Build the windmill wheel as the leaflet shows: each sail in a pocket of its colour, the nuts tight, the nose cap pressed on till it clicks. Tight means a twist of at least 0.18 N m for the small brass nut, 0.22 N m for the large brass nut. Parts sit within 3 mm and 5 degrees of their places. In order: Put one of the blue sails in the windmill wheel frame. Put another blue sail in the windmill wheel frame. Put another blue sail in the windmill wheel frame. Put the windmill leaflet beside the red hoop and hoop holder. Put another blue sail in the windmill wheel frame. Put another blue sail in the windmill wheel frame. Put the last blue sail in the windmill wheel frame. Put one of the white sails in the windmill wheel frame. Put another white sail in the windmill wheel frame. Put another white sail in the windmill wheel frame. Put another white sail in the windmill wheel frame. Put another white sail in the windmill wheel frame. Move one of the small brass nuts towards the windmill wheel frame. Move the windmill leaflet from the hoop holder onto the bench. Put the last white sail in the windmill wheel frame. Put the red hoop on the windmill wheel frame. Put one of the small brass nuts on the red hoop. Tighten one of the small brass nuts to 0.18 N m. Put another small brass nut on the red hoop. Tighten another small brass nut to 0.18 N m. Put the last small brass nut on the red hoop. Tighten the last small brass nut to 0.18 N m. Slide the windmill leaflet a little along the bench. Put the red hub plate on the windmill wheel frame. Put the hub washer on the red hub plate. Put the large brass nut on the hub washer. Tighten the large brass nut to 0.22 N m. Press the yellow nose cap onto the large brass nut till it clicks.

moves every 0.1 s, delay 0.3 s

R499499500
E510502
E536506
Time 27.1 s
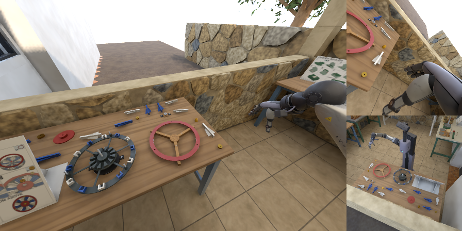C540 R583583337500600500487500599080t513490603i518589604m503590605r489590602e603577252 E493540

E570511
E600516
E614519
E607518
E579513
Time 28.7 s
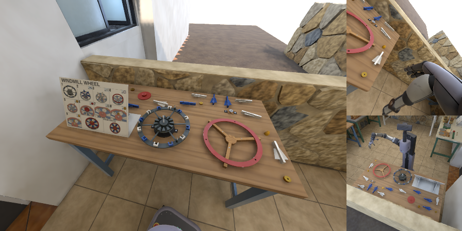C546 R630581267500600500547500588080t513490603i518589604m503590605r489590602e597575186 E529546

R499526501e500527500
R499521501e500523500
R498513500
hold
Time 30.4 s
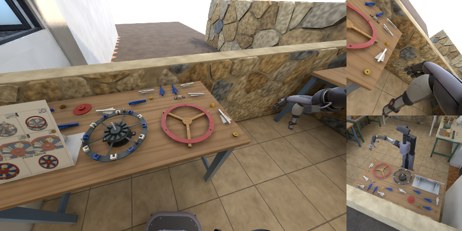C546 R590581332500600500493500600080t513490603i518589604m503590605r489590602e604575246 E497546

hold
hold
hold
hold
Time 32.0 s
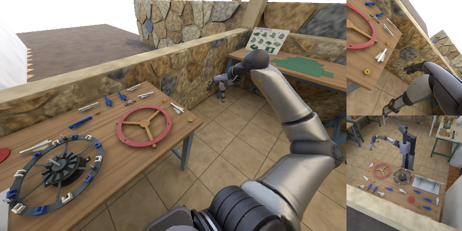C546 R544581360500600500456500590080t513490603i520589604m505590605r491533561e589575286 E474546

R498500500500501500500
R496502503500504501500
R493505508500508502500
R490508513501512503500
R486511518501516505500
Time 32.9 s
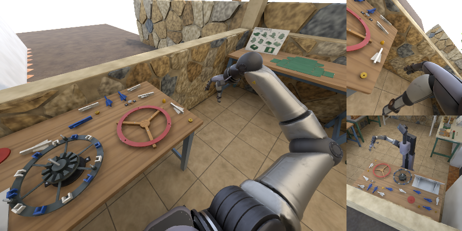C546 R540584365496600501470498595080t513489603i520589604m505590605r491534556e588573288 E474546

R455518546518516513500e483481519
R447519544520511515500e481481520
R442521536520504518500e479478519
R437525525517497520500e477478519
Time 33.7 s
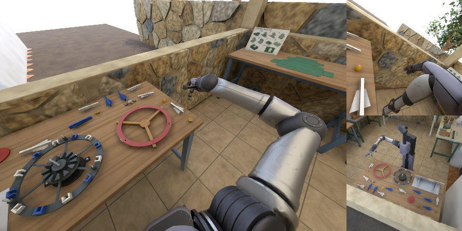C546 R512596389468589533504467594080t513489603i520589604m505590605r491534556e577561299 E474546

R496504491511464484500
R512507486506466480500
R525508482501469477500e483467492
R537508479496473476500e485469490
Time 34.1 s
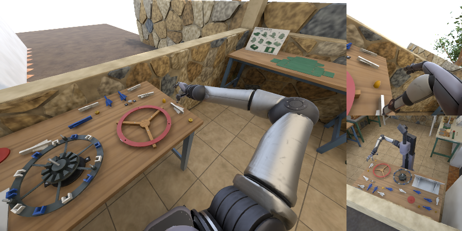C546 R498601389456584532475455585080t513489603i520589604m505590605r491534556e569551301 E474546

R545507477492478476500e487472489
R551504476490483476500e488473488
R552501477489487478500e489477488
R548497479490491480500e490480489
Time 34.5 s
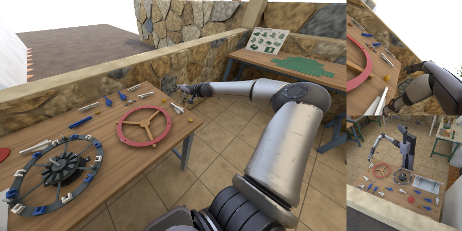C546 R507605383469593520437465569080t513489603i520589604m505590605r491534556e564540298 E474546

R541496482491494484500
R531495487493497488500
R519496491495498492500
R509497495
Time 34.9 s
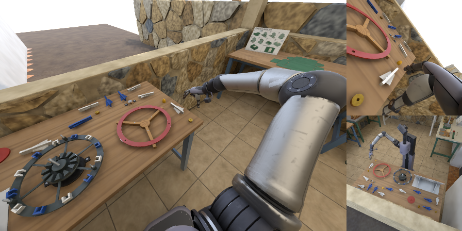C546 R524606376491599506422490561080t513489603i520589604m505590605r491534556e561534295 E474546

hold
R500499499
hold
hold
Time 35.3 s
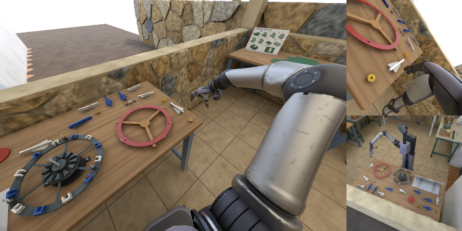C546 R532605373500600500420500560080t513489603i520589604m505590605r491534556e560532293 E474546

hold
hold
hold
R498499499
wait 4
B501499503
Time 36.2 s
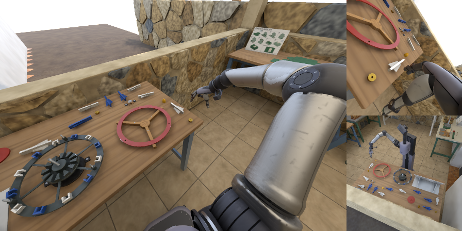C546 R531605373500600500420500560080t513489603i520589604m505590605r491534556e560532294 E474546

B503496509
B505493518
B508489528
B512485538
B515481547
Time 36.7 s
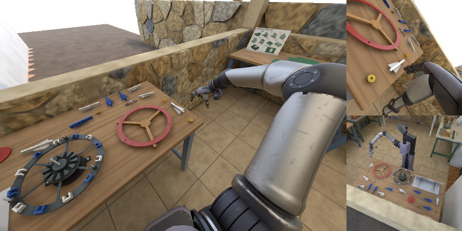C546 R531604373500600500420500560080t513489603i520589604m505590605r491534556e560532295 E474546

B517479555
B519476563
B521474569
B523472574
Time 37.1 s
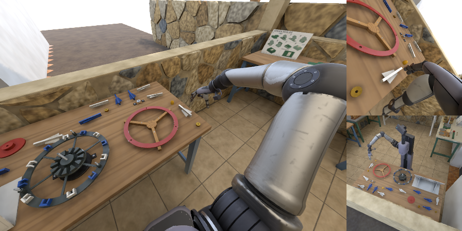C546 R531605373500600500420500560080t513489603i520589604m505590605r491534556e559532296 E474546

B525471579
B526469583
B527468585
R499499499 B527468585
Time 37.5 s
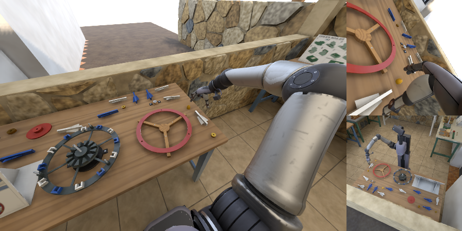C546 R531605373500600500420500560080t513489603i520589604m505590605r491534556e558532297 E474546

B527468585
B527468584
B526469582
B525471579
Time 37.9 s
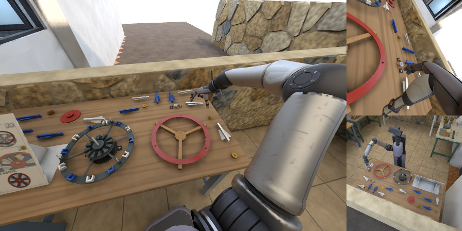C546 R531605373500600500420500560080t513489603i520589604m505590605r491534556e558531297 E474546

B523473574
B521474569
B519476562
B517479555
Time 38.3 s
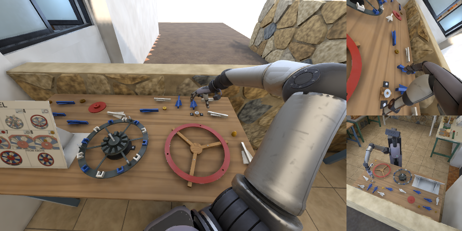C546 R531605373500600500420500560080t513489603i520589604m505590605r491534556e558531296 E474546

B514482546
B511486537
B509489528
B506493519
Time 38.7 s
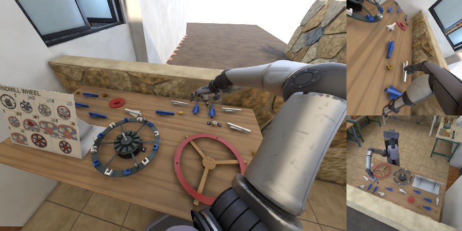C546 R531605373500600500420500560080t513489603i520589604m505590605r491534556e559531293 E474546

B503496509
hold
hold
hold
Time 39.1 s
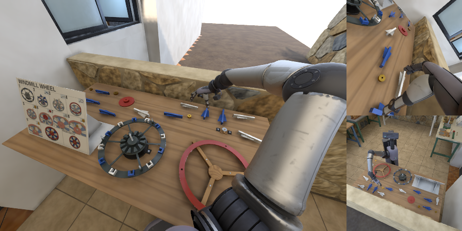C546 R531605373500600500420500560080t513489603i520589604m505590605r491534556e560531293 E474546

hold
R511500510502496498500t500502501i500496501m500498500
R523500520505491497500t500510501i500486501m500489500
R536503531507487496500t500511501i500486501m500488500
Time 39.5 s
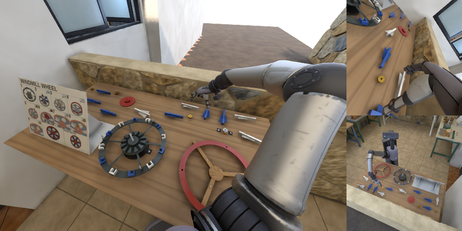C546 R531605373500600500420500560080t513489603i520589604m505590605r491534556e560531293 E474546

R541508535508485495500t500513500i500489500m500488500
R540518534508486495500t500511500i500490500m500488500
R535527529508487496500t500513500i500490500m500488500
R525533519t500507500i500496500m500493500
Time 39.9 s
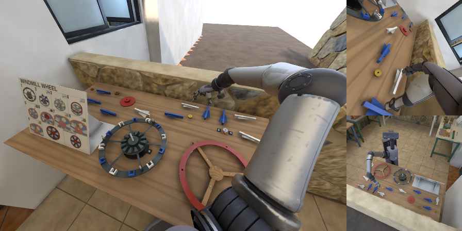C546 R537605378502600504415500553068t513498605i520577606m505581605r491534556e562536297 E474546

R515534511504495499500t500505500i500497500m500495500
R506524504502498499500t500503500i500498500m500498500
R502513501t501514498i500491499m500493498r500500498
Rt500503500i500497500m500498500r500499500
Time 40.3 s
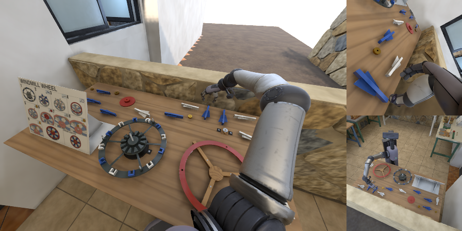C546 R550614389506599513408500539043t513511604i520567606m505567605r491534556e563552306 E474546

Rt500499500i500501500m500500501
Rm500502501r500500501
hold
R500505497t500504500i500495500m500494500
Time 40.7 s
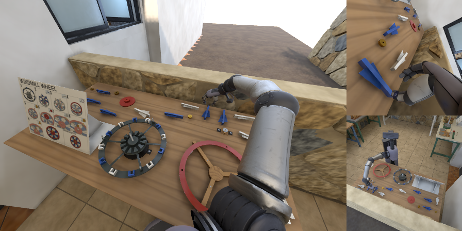C546 R551619390506599514408500538030t513519604i520561605m505563605r491534555e563554307 E474546

R503516494t500505500m500495500
R505526493i500495500m500494500
R505530495t500504500i500494500m500494500
R503525497t500504500i500494500m500494500
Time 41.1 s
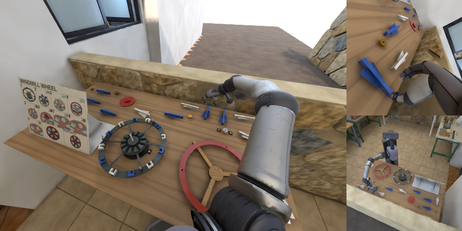C546 R551620390506599515408500538032t513517604i520562606m505561606r491534556e564555307 E474546

R501515499500501500500i500494500m500494500
Rt500504500i500494500m500494500
Rt500504500i500494500m500494500
Rt500504500i500494500m500494500
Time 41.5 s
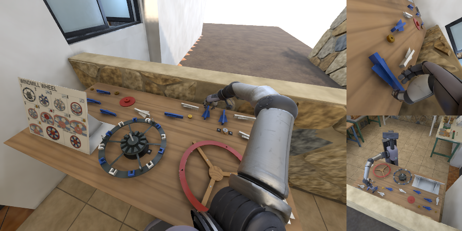C546 R553629388506599514408500538020t513522604i520554606m505554606r491534556e565559307 E474546

Rt500504500i500494499m500494499
Rt500504500i500494499m500494499
Rt500502499i500498499m500498499
Rt500508497i499497498m500497498r500500498
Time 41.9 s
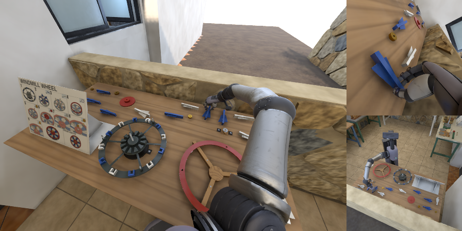C546 R553630389506599514408500539009t513526604i520548606m505547606r491534556e565559307 E474546

Rt501514495i498495498m499495497
Rt501515495i498494498r500500497
Rm499494497
Ri499493497r500500498
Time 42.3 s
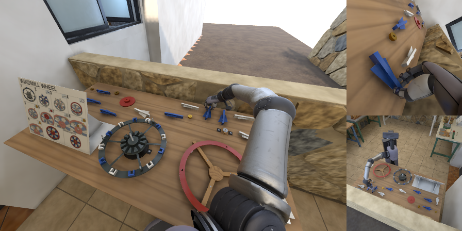C546 R553630389506599514408500539006t513527604i520546605m506545605r491534555e565559307 E474546

R499497499r500500498
R499494499r500500498
R499485499
R499476499r500500498
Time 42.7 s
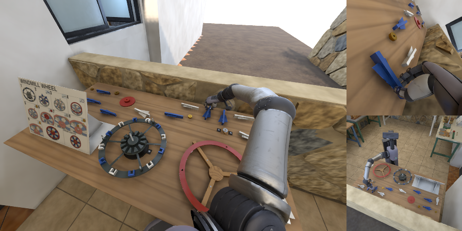C546 R553630389506599514408500539005t513528604i520546605m505546605r491534552e565559307 E474546

R499466499
R499461499
R500458499r500501498
R500460499
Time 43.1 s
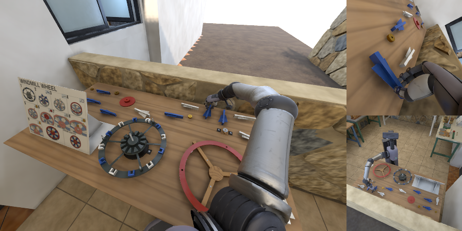C546 R553625389506599514408500539005t513528604i520546605m505546605r491534550e565556306 E474546

R499471499
R499484499
Rr500501499
hold
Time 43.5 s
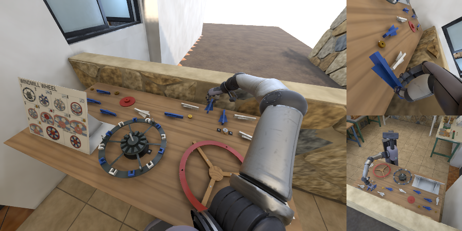C546 R553612389506599514408500539005t513528604i520546605m505546605r491535548e565550304 E474546

hold
hold
B499504505
B496515518
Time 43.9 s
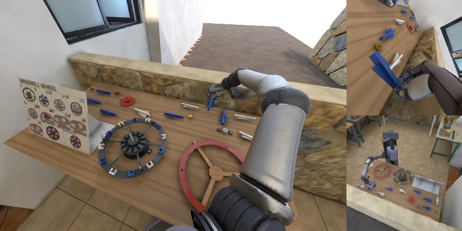C546 R553610389506599514408500539005t513528604i520546605m505546605r491536547e564550304 E474546

B491530536
B486542552
B483549561
B483550562
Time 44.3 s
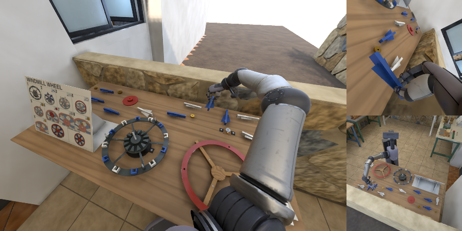C546 R552611388506599514408500539005t513528604i520546605m505546605r491536547e563550303 E474546

R502500498 B486544554
B490531540
B495515520
hold
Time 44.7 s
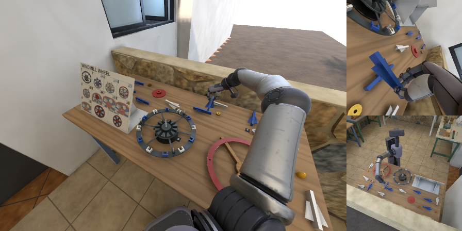C546 R553610389507599514408500539005t513528604i520546605m505546605r491536547e565550305 E474546

hold
hold
hold
hold
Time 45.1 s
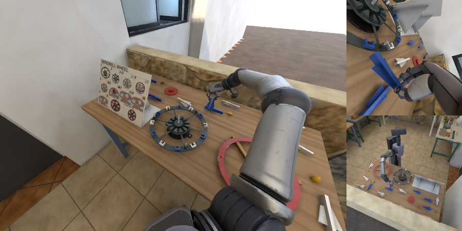C546 R553610389506599514408500539005t513528604i520546605m505546605r491536547e564550304 E474546

hold
hold
hold
Re507506498
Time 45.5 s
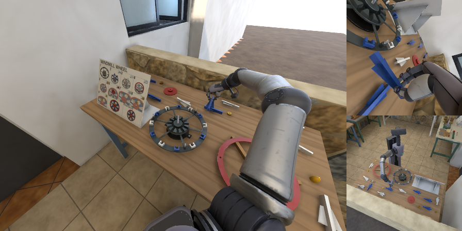C546 R553610389506599514408500539005t513528604i520546605m505546605r491536547e565550304 E474546

Re512511497
Re516515496
Re515517496
Re514517497
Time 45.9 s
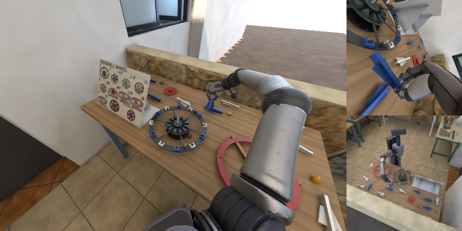C546 R553610388506599514408500539005t513528604i520546605m505546605r491536547e566551304 E474546

R499499499e512517497
Re511518498
Re510518498
Re509519499
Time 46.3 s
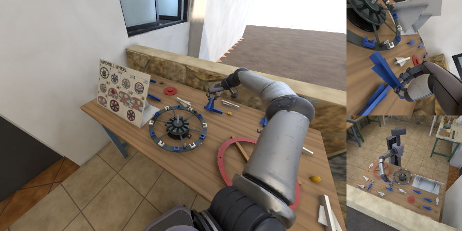C546 R553610389506599514408500539005t513528604i520546605m505546605r491536547e571557303 E474546

Re507517499
Re506517499
Re505516499
R499486499
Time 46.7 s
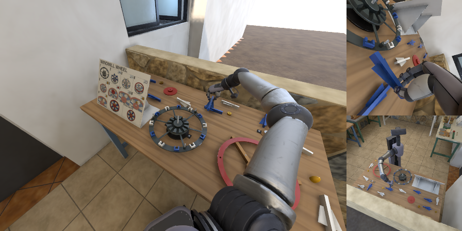C546 R553610389506599514408500539005t513528604i520546605m505546605r491536547e573561302 E474546

R498469498500501500500
R491451495500505500500
R483443491500510499500
R473453486499515499500
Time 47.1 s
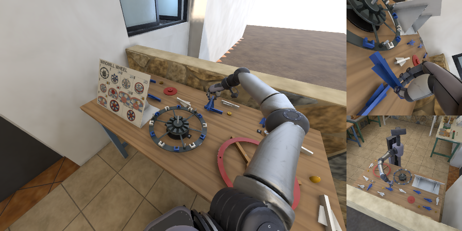C546 R553607388506599514408500539005t513528604i520546605m505546605r491536547e575565302 E474546

R465471483499520499500
R460487479499523499500
R458496477500524499500e513504487
R457498474500525499500
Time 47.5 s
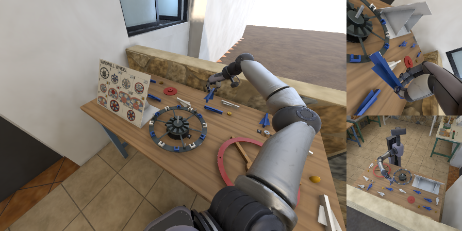C546 R546592385509599512415501552005t513528604i520546605m505546605r491536547e577560299 E474546

R457499473500525500500
R457498471499525500500
R458499470499525500500
R458499468498525500500
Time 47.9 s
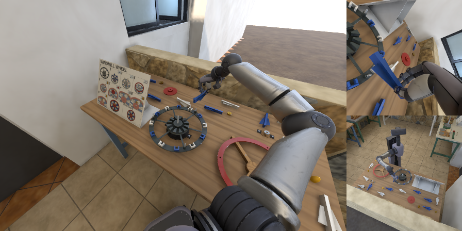C546 R532591377514599509432503574005t513528604i520546605m505546605r491536547e580561295 E474546

R458499466498525500500
R461499471498525500500
R464499479499525499500e475474511
R469499490499525499500
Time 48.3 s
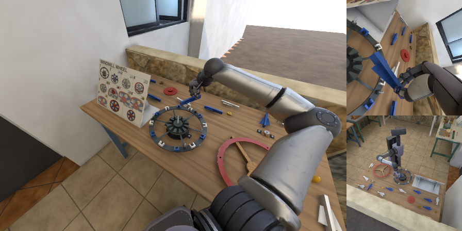C546 R519591367516599503455504589005t513528604i520546605m505546605r491536547e578555295 E474546

R472500498498525500500
R475500502498526500500
R476499503499525500500t502513496m500493496
R477499502499525500500
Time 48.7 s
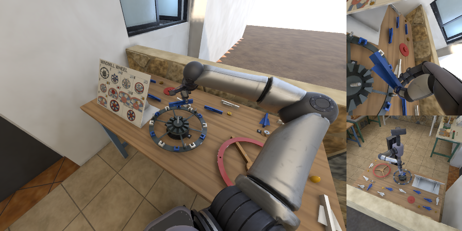C546 R509591362517598498479506598005t513528604i520546605m505546605r491536547e572549298 E474546

R478499502499525500500
R478499500499525500500
R479499498499525500500
R479501496499525500500
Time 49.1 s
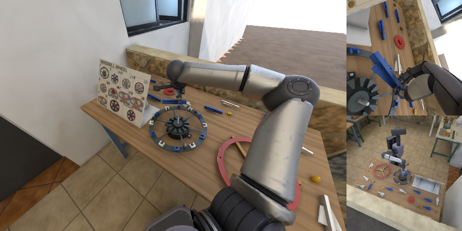C546 R501591363515598490511508599005t513528604i520546605m506545605r491536547e556540303 E474546

R480505495499525501500
R482520495499521501500
R486538495499517500500
R491549496500511500500e484515513
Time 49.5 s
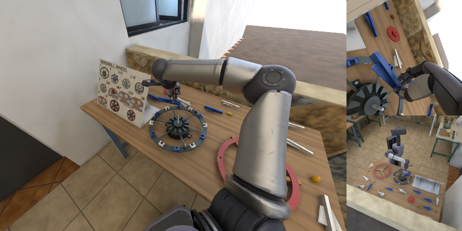C546 R495591362512598486536509593005t513528604i520546605m506545605r491536547e547537305 E474546

R495550498
R498537498
hold
hold
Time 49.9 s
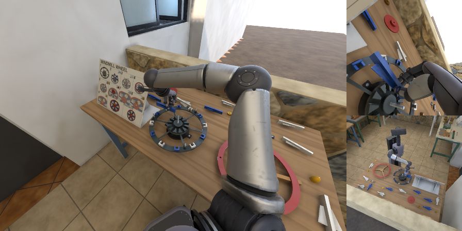C546 R491605361508598483553510584005t513528604i520546605m506545605r491536547e537540309 E474546

R499500499500500500500
hold
hold
R499501496502499500500
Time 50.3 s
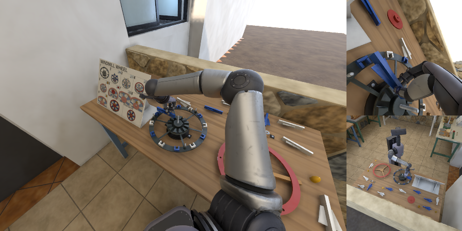C546 R490610361508598483553510584005t513528604i520546605m506545605r491536547e537542310 E474546

R498503493505499500500
R497505492507498500500
R497506492507498500500
R497507494
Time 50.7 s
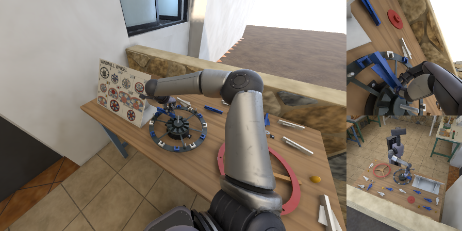C546 R490610360508598484553509584005t513528604i520546605m506545605r491536547e536542310 E474546

R498509496
R499509498501500500500
R499509499
R499508499
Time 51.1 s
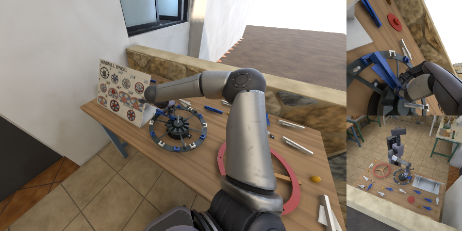C546 R490613359508599491551504586005t513528604i520546605m506545605r491536547e537541310 E474546

R499508499
hold
R500503499
hold
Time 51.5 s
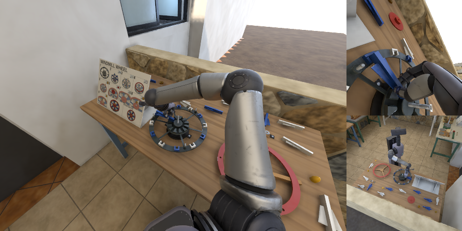C546 R489616358508599491552503586005t513528604i520546605m506545605r491536547e536542310 E474546

hold
hold
R499499499t501510497i499495498m499496498
Rt500503499i500498499m500498499
Rt500499500i500501500m500501500
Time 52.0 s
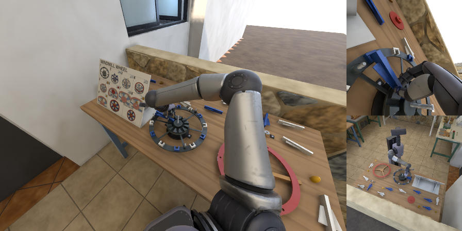C546 R490617358508599491552503586005t513527604i520546605m506545605r491536547e536542310 E474546

Rt500498500i500502500m500502500
Rt500497500i500503500m500503500
Rt500497500i500504500m500504500
Ri500505500m500505500r500500501
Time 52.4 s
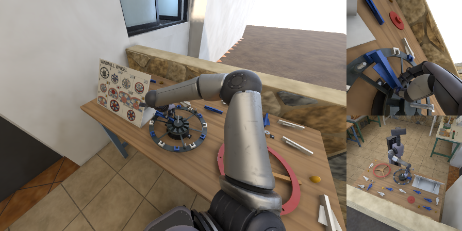C546 R489617358508599491552503586008t513526604i520547605m506546605r491536547e536542310 E474546

Rt500501500i500504500m500505500r500499504
Ri500503500r500498505
Rr500498506
Rr500499505
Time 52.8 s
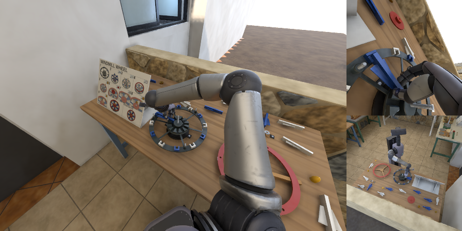C546 R489617358508599491552503586016t513523604i520552605m506552605r491536548e536542310 E474546

hold
hold
R500488499t500491500i500509500m499510500e505499499
R502477500t500489500i500511500m499511500
